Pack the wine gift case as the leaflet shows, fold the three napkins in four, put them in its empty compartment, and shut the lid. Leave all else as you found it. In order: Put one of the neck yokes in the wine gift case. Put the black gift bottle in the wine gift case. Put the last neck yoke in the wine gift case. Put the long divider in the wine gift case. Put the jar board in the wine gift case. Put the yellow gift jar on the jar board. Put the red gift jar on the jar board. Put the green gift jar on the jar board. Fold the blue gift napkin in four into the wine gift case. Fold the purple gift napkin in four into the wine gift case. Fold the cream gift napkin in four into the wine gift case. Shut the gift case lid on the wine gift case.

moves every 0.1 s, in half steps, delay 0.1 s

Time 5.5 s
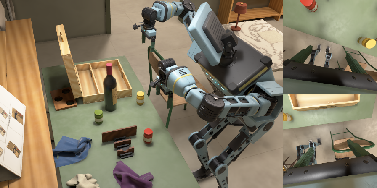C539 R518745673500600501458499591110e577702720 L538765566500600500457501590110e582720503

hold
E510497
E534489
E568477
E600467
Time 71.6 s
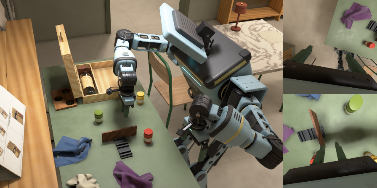C539 R487770539491600497467500594033e484708615 L557732454500600500457500590110e623712435

R506538466e506518466
R504526476e506506474
R500512488e502506490
R500504496e500504500
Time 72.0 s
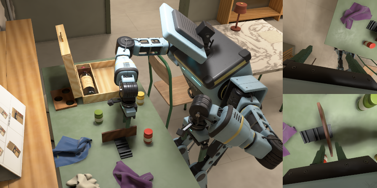C539 R489778532492600498467499594033e485711609 L557733454500600500457500590110e623712435

hold
hold
R500508500
R500514500500500500496
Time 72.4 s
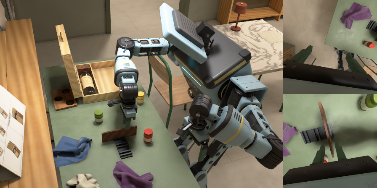C539 R488778532492600497467500594033e485711609 L557732454500600500457500590110e623712435

R500524500
R498530500500500500492
R498532498
R498530498
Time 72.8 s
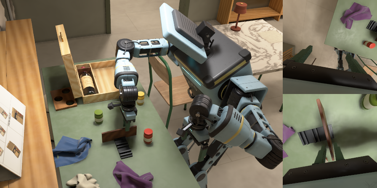C539 R488784532492600497467500594025e485715608 L557732454500600500457500590110e623712435

R498524500500502500500
R498514500
R500506500
hold
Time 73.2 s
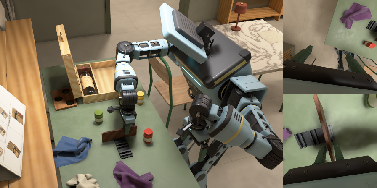C539 R488788531491600497468500595025e485717608 L557732454500600500457500590110e623712435

hold
R500500500500500500475
hold
hold
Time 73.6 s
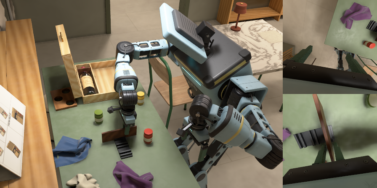C539 R488788531491600497468500595011e485717608 L557732454500600500457500590110e623712435

hold
hold
hold
R500482500
R500460500e500472506
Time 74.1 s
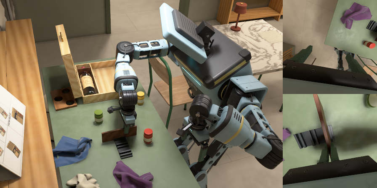C539 R488787531492600497468500595007e485717608 L557733454500600500457500590110e623712435

R500438500e502458504
R500424502
R498422508
R496432520
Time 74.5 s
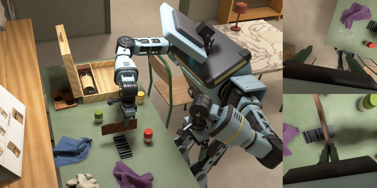C539 R488772532491600497468500595007e485708610 L557732454500600500457500590110e624712435

R492448540
R485466562
R483480576e489484578 Le500500502
R481488586e493486584
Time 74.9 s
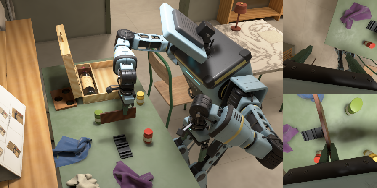C539 R485763544491600497468500595007e483703623 L557733454500600500457500590110e624712435

R481492590
R481490588
R481492586500502500500
R481490586
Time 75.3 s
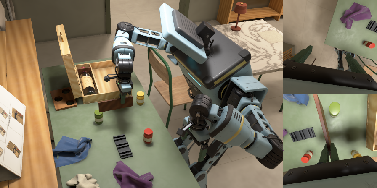C539 R481761564492600497468500595007e484703643 L557732454500600500457500590110e624712435

R483492588e517498588
R483494588
R483498588
R485500588
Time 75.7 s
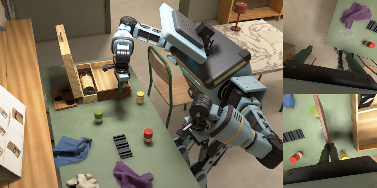C539 R478760583492600497469501595007e488705662 L557732454500600500457500590110e624712435

R485502590
R485502590502502502500e539514578
R485502588e543512574
R485502590e547516570
